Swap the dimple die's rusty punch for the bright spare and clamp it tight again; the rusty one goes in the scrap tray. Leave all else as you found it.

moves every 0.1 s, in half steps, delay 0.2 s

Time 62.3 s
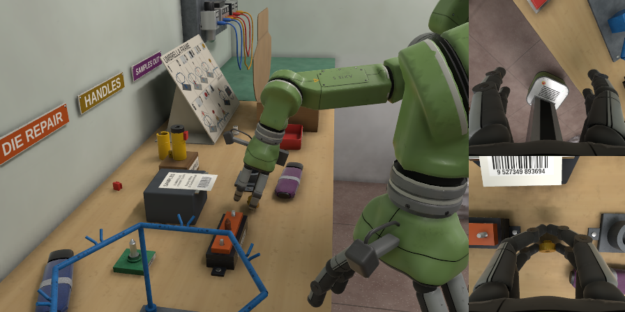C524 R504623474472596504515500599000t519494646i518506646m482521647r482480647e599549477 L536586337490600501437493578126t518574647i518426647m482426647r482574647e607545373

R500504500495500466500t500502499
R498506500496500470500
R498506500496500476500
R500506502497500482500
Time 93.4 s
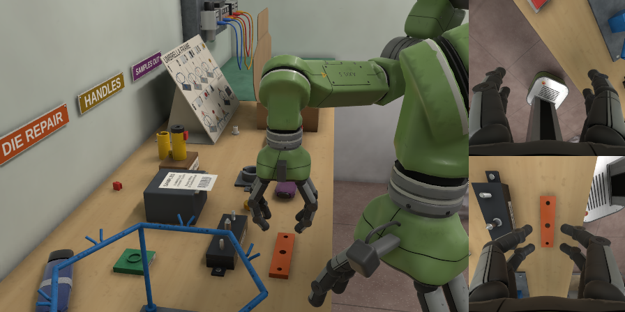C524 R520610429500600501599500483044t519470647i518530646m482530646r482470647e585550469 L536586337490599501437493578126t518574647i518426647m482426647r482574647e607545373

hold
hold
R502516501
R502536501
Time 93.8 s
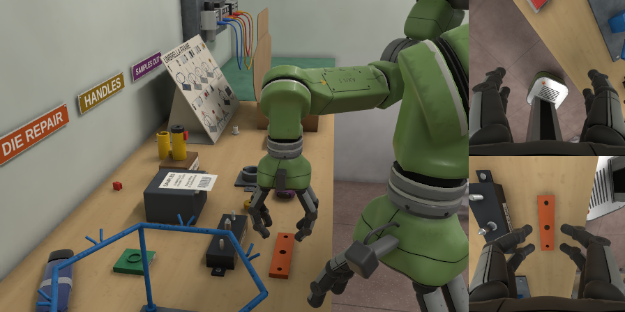C524 R520615429500600500598500479044t519470647i518530646m482530646r482470647e586550470 L536586336490600501437493578126t518574647i518426647m482426647r482574647e607545373

R502546501
R500544502498500500500
R500536502
R502526501
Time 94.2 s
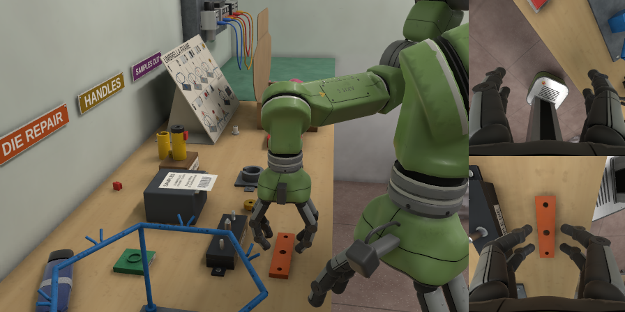C524 R521621429501600501598500480044t519470647i518530646m482530646r482470647e586551469 L536586337490599501437493578126t518574647i518426647m482426647r482574647e607545373

R502514501
hold
hold
hold
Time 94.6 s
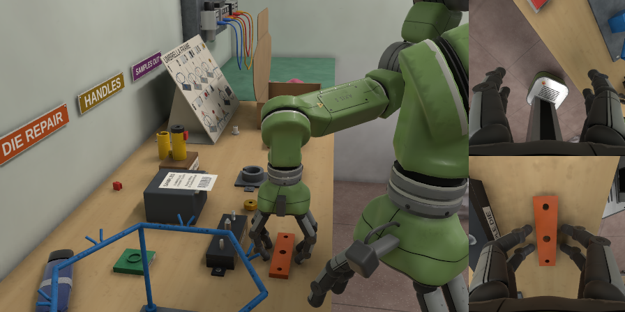C524 R521627429500600500598500480044t519470647i518530646m482530646r482471647e585552469 L536586336490599501437493578126t518574647i518426647m482426647r482574647e607545373

hold
R500500502t500505500i500496500m500496500r500505500
R500502502
Rt500505500i500496500m500496500r500505500
Rt500505500i500496500m500496500r500505500
Rt500505500i500496500m500496500r500505500
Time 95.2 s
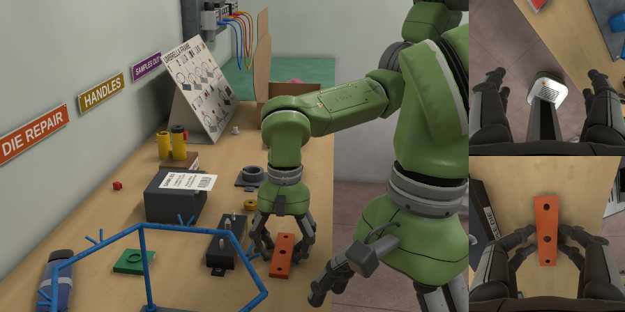C524 R520627429500600500598500479037t519474647i518527646m482527646r482473647e585552469 L536586336490600501437493578126t518574647i518426647m482426647r482574647e607545373

R502502501500500500500t500505500i500496500m500496500r500505500
Rt500499500i500501500m500501500r500505500
Rt500502500i500499500m500499500r500501500
Rt500508497i500490497m500489497r500510496
Rt500515495i500480494m500480494r500519493
Rt500519492i500474490m500474490r500525489
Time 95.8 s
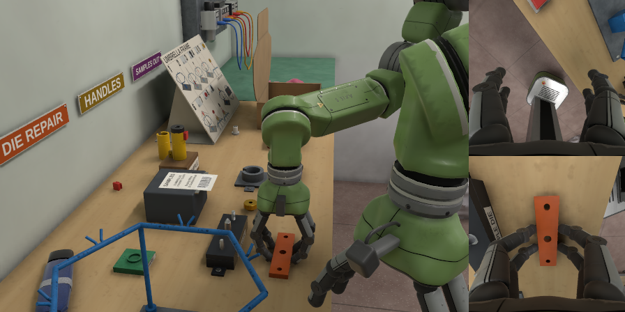C524 R520627429500600500598500479031t519478647i518525646m482524646r482478647e585552469 L536586337490600501437493578126t518574647i518426647m482426647r482574647e607545373

Rt500518493r500524490
Rm500476491
Ri500476491
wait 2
R502482501
R502462501
R500440498500500502500
R498428500
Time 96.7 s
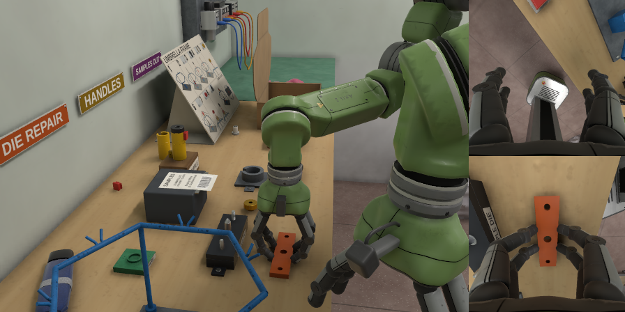C524 R521627429500600500598500479028t519479646i518523646m482523646r482479646e586552470 L536586336490600501437493578126t518574647i518426647m482426647r482574647e607545373

R483424506
R462428514
R441452521
R426478525
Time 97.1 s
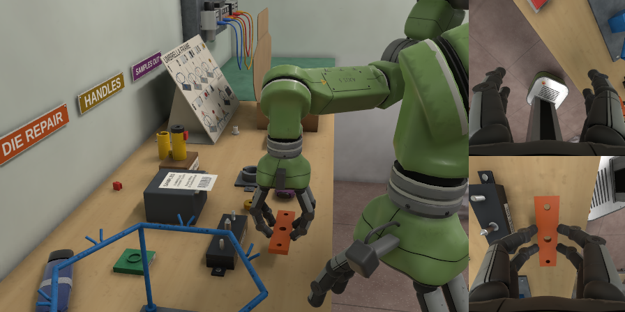C524 R519613430499600500598501479028t519479646i518523646m482523646r482479646e586550470 L536586336490599501437493578126t518574647i518426647m482426647r482574647e607545373

R428494525500498500500
R436496523
R448498522
R459502517
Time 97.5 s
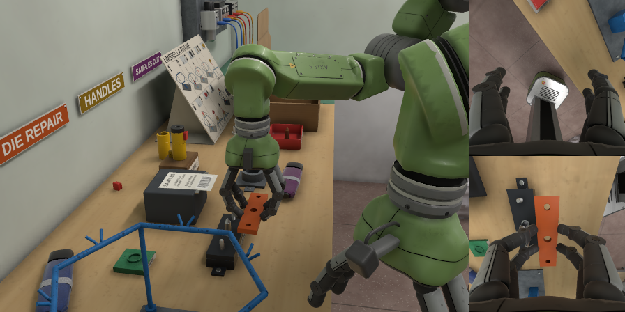C524 R505607434500600500598500480028t519479646i518523646m482523646r482479646e575547467 L536586336490600501437493578126t518574647i518426647m482426647r482574647e607545373

R474510511
R487514505
R497510503
hold
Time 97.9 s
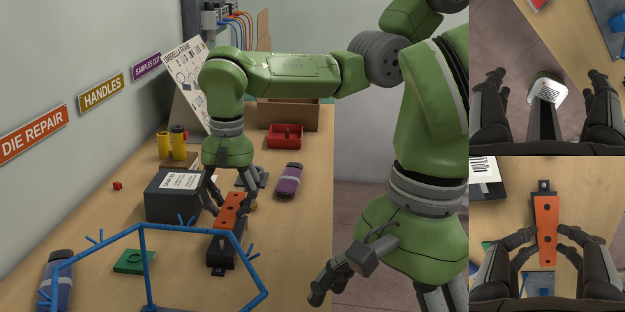C524 R495608438500600500598500480028t519479646i518523646m482523646r482479646e568545465 L536586337490599501437493578126t518574647i518426647m482426647r482574647e607545373

R502498501
hold
hold
R502500500
R500504500500498500500
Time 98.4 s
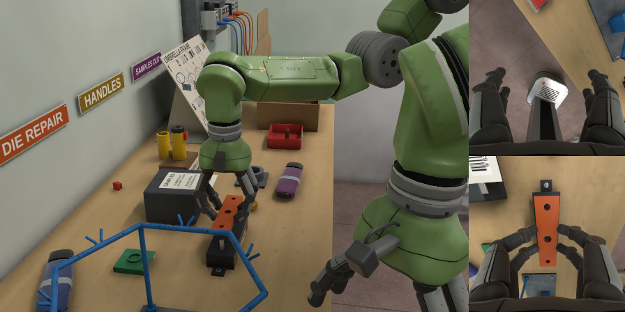C524 R495610438500600500598500480028t519479646i518523646m482523646r482479646e567546465 L536586337490600501437493578126t518574647i518426647m482426647r482574647e607545373

R500510500
R500514502
R502518501
R502518501
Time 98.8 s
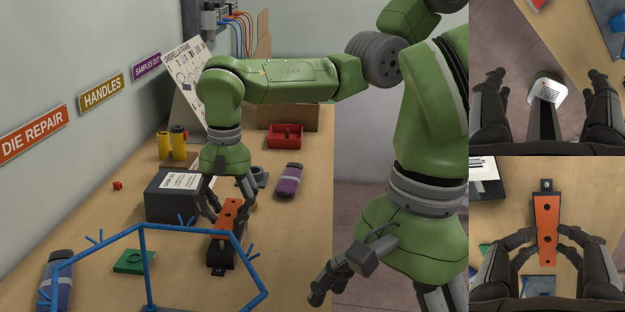C524 R495612438500600500598500481028t519479646i518523646m482523646r482479646e567546465 L536586336490600501437493578126t518574647i518426647m482426647r482574647e607545373

R502518500
R500518500
R502518501
R502514501
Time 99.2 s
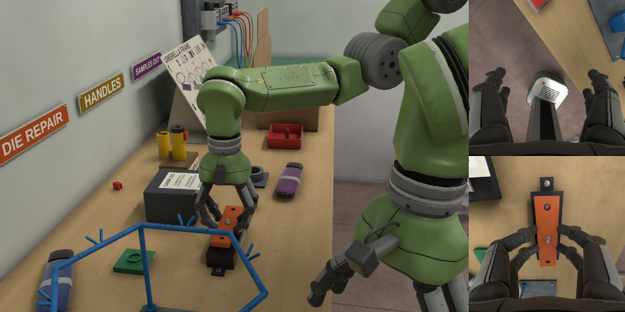C524 R494617438500600500598500481028t519479646i518523646m482523646r482479646e567546465 L536586337490600501437493578126t518574647i518426647m482426647r482574647e607545373

R502508501
hold
hold
hold
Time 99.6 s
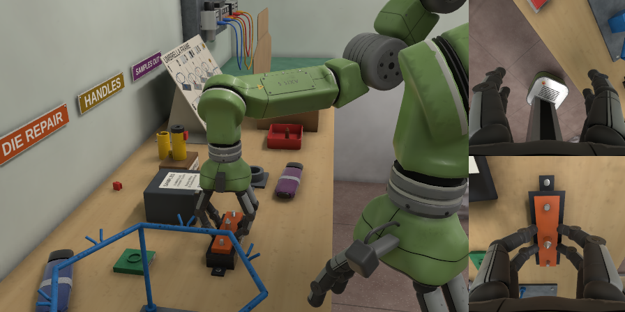C524 R495620438500600500598500481028t519479646i518523646m482523646r482479646e566547465 L536586337490600501437493578126t518574647i518426647m482426647r482574647e607545373

Rt500509497i500487496m500487496r500512496
Rt500501500i500499500m500499500r500501500
R502498501t500499500i500501500m500501500r500499500
R502492501t500499500i500502500m500502500r500499500
R502468501t500498500i500502500m500502500r500499500
R501444504500496500500t500498500i500502500m500502500r500498500
R508442523500472500500t500494500i500504500m500504500r500494500
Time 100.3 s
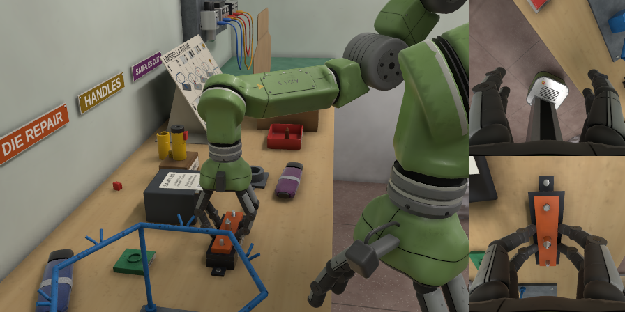C524 R495619438500600500598500481033t519477647i518525646m482525646r482476646e567547465 L536586336490600501437493578126t518574647i518426647m482426647r482574647e607545373

R517456543500446500500
R524476562501426498500t500496500m500503500
R524492570501414498500r500498500
R525500572500408500500
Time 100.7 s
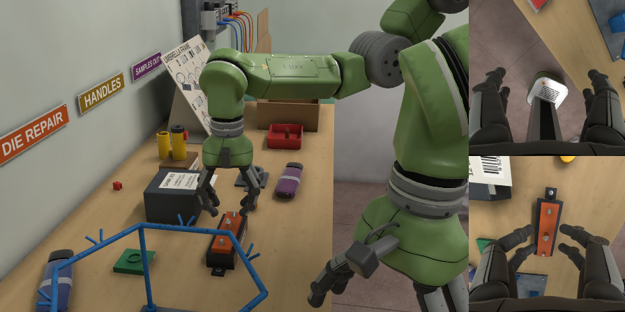C524 R496609443499600500600501501041t519472647i518529646m482528646r482472646e570546468 L536586336490600501437493578126t518574647i518426647m482426647r482574647e607545373

R525500572500408500500
R527500572502410500500
R524500568502414500500
R522506560502422500500
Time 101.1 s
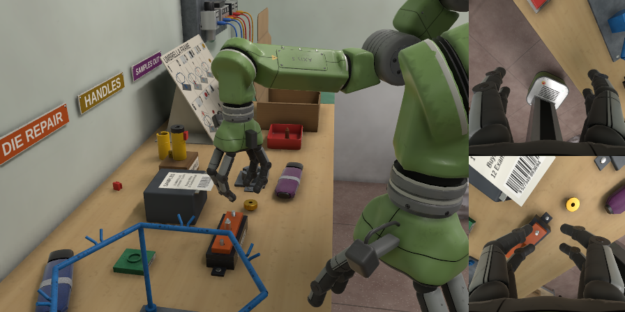C524 R501608458500600499578500562043t519470647i518530646m482530646r482470646e577546473 L536586337490600501437493578126t518574647i518426647m482426647r482574647e607545373

R520512553500434500500
R513530536500454500500e514496507 Le500502500
R507542519502476501500
R504530507502490501500
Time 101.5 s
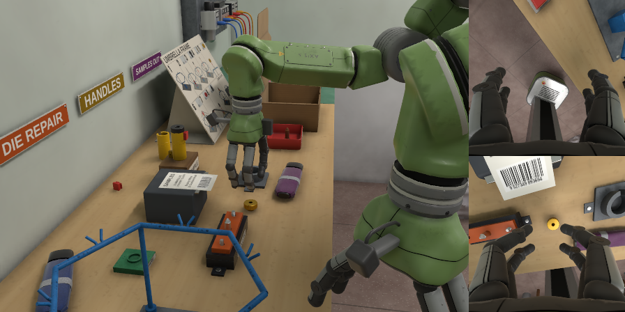C524 R506609471500600499532500595043t519470647i518530646m482530646r482470646e583546476 L536586337490600501437493578126t518574647i518426647m482426647r482574647e607545373

hold
hold
hold
R502512500t500505500i500495500m500495500r500505500
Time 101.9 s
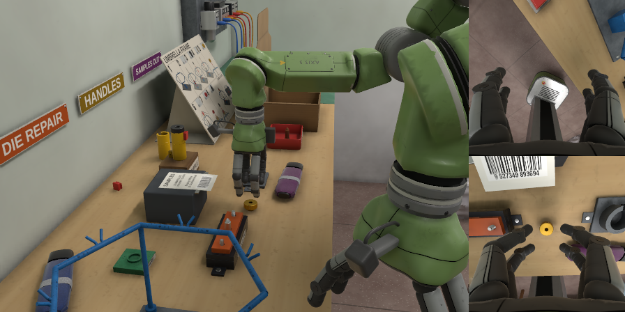C524 R507615474500600500521500598043t519470647i518530646m482530646r482470646e584546476 L536586337490600501437493578126t518574647i518426647m482426647r482574647e607545373

R502528500i500490500m500490500
R500540500t500505500i500496500m500496500
R500540500t500505500i500496500m500496500r500505500
R502534501t500505500i500497500m500497500
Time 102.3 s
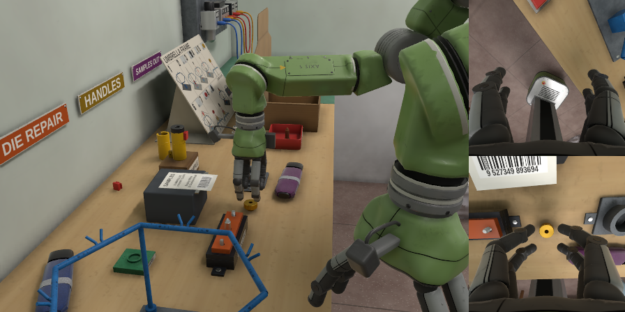C524 R507618474500600500521500598036t519474647i518525646m482526646r482474646e583547476 L536586337490599501437493578126t518574647i518426647m482426647r482574647e607545373

R502526500t500501500i500499500m500499500r500501500
R502514500t500505498i500493498m500493498r500507498
Rt500501500i500499500m500499500r500502500
R502498501498500500500t500505499i500494499m500494499r500506499
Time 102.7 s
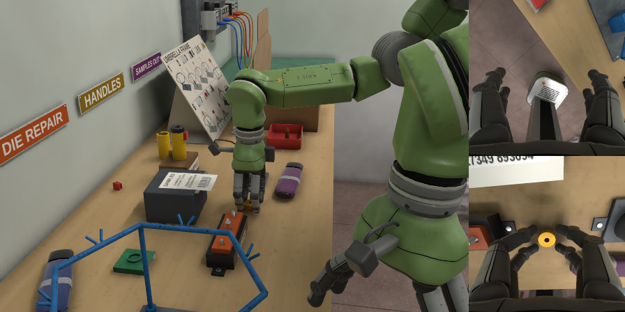C524 R507626473500600500521500598026t519479647i518521646m482521646r482478646e582548476 L536586337490600501437493578126t518574647i518426647m482426647r482574647e607545373

R500498502t500510497i500487496m500487496r500513496
Rt500498501i500502501m500502501r500499501
hold
Rt500497502i500504503m500504503r500496503
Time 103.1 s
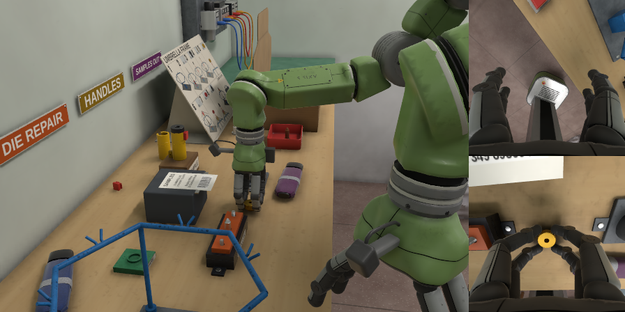C524 R507626474500600500521500598009t519487644i518512644m482512644r482487644e582548476 L536586337490600501437493578126t518574647i518426647m482426647r482574647e607545373

Rt500504500i500497501m500497501r500503501
Rr500505500
Rt500505500i500494500m500494500r500506500
R502498500502500500500t500502500i500497499m500496499r500504499
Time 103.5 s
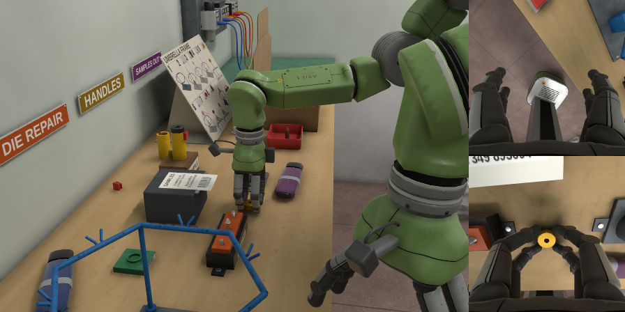C524 R507626474500600500521500598015t519484646i518516647m482516647r482484647e582548476 L536586337490600501437493578126t518574647i518426647m482426647r482574647e607545373

Rt500506498i500491496m500490496r500509496
Rt499500500i500499500m500499500r500501500
Rt500505499i500493498m500494498r500507498
Rt500509496i500486494m500488494r500514494
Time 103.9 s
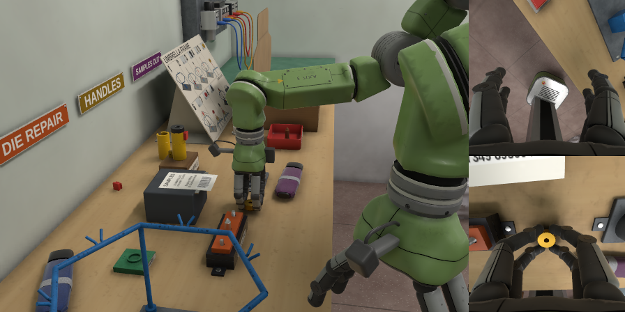C524 R507626473500600501521499598006t519489646i518510645m482509645r482490645e582548476 L536586337490600501437493578126t518574647i518426647m482426647r482574647e607545373

Rt500512495i500483492m500483492r500517492
R502484501t500508496i500487494m500487494r500513494
R502466500i500489495m500490496r500511495
R500446500t499506497i500490496m500492497r500510496
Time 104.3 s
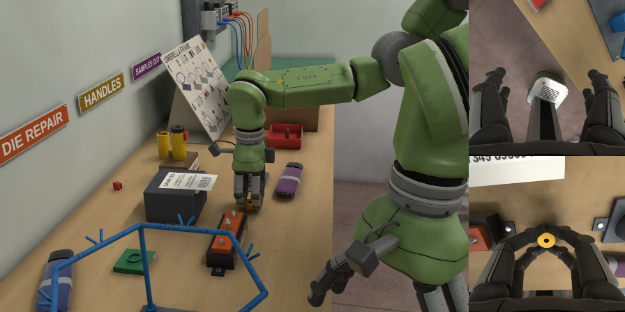C524 R507626473500600501521499598001t519491645i518508645m482507644r482492645e582548476 L536586337490600501437493578126t518574647i518426647m482426647r482574647e607545373

R502434500500498500500t499505498i500491497
R497430488500484500500m500492497r500509497
R491434471500464500500i500491496m500492497
R482456455500442498500t499504498i500493497m500494498r500507497
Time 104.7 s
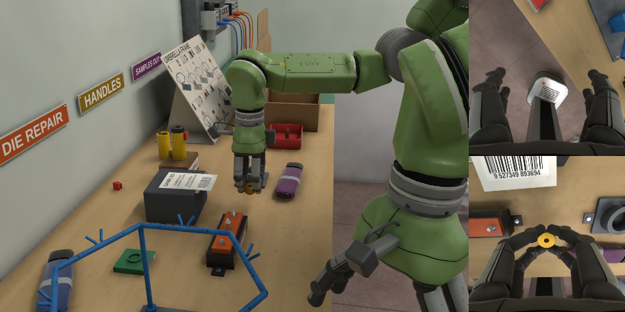C524 R507614473500600500519500598002t519491645i518508646m482508645r482492645e584546476 L536586337490600501437493578126t518574647i518426647m482426647r482574647e607545373

R478482446500428498500t500503499i500495498m500495499r500505498
R477496444500426500500t500502499i500496498m500497498r500504498
R478498448500430500500t500502500i500497499m500497499r500503499
R482498455500438500500t499501500i500498499m500499499r500502499
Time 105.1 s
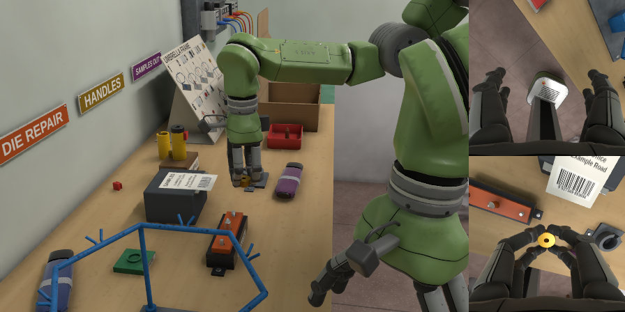C524 R502607463500600500475500597003t519490646i518509646m482508646r482492646e580543474 L536586337490600501437493578126t518574647i518426647m482426647r482574647e607545373

R486500460498446500500
R490508468498456500500t499501499i500498499m500499500r500502499
R492520475500466500500i500499499m500499500r500501499
R496526485500480500500t500500499i500499500m500499500r500501500
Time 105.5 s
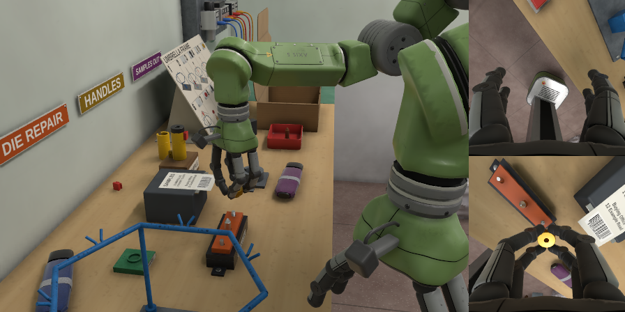C524 R498607453500600500435500576004t519490646i518509646m482509646r482491646e574541471 L536586337490600501437493578126t518574647i518426647m482426647r482574647e607545373

R500526494498492500500t500502499i500497499m500497499r500503499
R502516500t500505498i500492497m500493497r500508497
Ri500491496m500492496r500509496
hold
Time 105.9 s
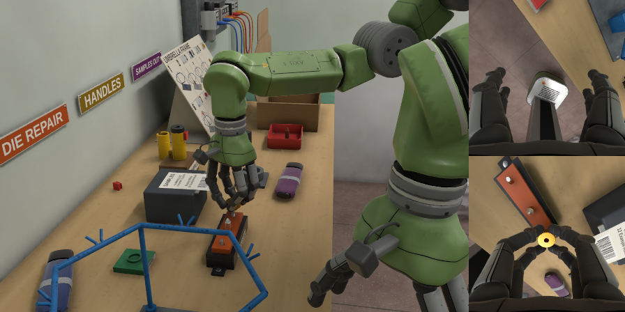C524 R497613451500600500426500567004t519490646i518510646m482509646r482491646e572542470 L536586336490600501437493578126t518574647i518426647m482426647r482574647e607545373

Ri500493497m500494498
Rm500494498
Rt499505498i500493497
hold
